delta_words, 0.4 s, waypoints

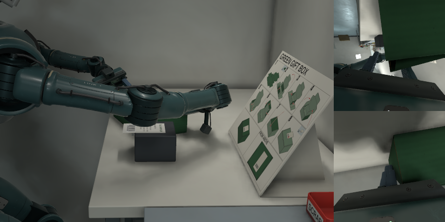R 51 437 1371, -51 46 73, -82 0 -58, 0. L -139 390 1389, 51 26 -82, 85 -32 43, 59. Base. Camera 487, 1 30 95, 100 -2 0

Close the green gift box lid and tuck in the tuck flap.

R right 0 L left 2 down 17 near 1 tipnear 3 tipleft 6 open 9 B500500500
